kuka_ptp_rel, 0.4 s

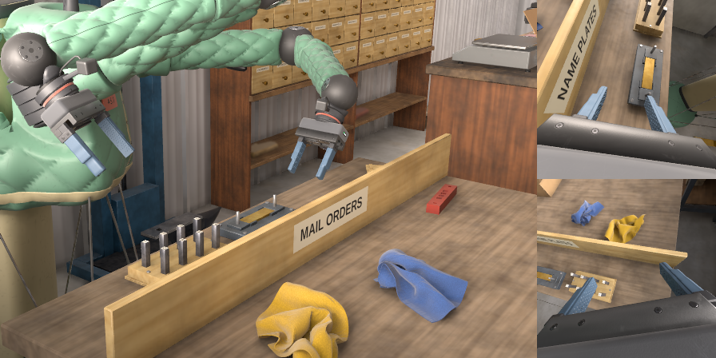R joints 118 -1 80 142 -84 -104 45, 344 -631 283, 66 -10 -74, -12 -99 3, 110. L joints 92 27 -94 105 -59 58 -51, 649 -146 119, -32 -56 -77, -87 50 0, 66. Torso joints 573. Base. Camera 710 -1786 653, -9 94 -32, 100 10 2

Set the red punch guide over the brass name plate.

R: PTP_REL {A1 0.16, A2 -0.09, A3 -0.33, A4 -0.13, A5 -0.32, A6 -0.06, A7 0.21}
L: PTP_REL {A1 2.22, A2 0.57, A3 0.93, A4 -8.53, A5 2.67, A6 8.13, A7 -6.21}
SET_torso({t1 -3.0})
